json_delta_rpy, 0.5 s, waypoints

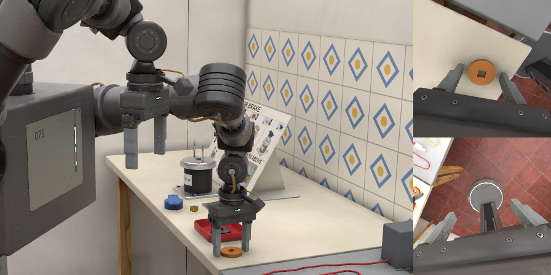R 341 -43 336, 0 0 -100, -6 -100 0, 110. L 406 353 14, 0 0 -100, -69 -73 0, 72. Camera 785 -1153 621, -28 94 -21, 96 29 1

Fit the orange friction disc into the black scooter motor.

{"right": {"position": {"x": 0.2, "y": 0.4, "z": -0.1}}, "left": {"position": {"x": 0.1, "y": 0.6, "z": 8.1}, "grip": 0.37}}
